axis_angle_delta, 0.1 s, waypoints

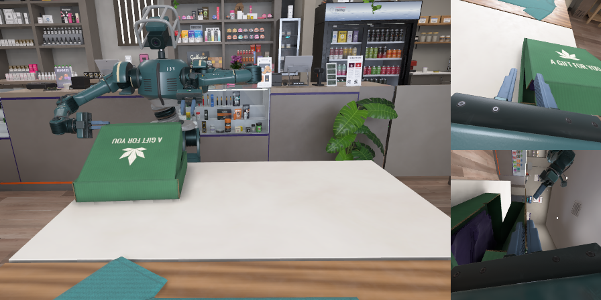R 468 -169 201, -3 100 0, -28 -1 96, 6. L 467 185 255, 84 -3 -55, -4 -100 0, 32. Base. Camera 1717 365 472, -95 -1 -30, -1 100 -2

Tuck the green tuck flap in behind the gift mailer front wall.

right position: 0.0 0.0 -1.2; rotation: 0.04 -1.00 -0.05 9.2; gripper: 0.6
left position: 0.4 -1.2 -0.2; rotation: 0.12 0.98 -0.17 5.9; gripper: 3.2
base: 0.0 0.0 0.0
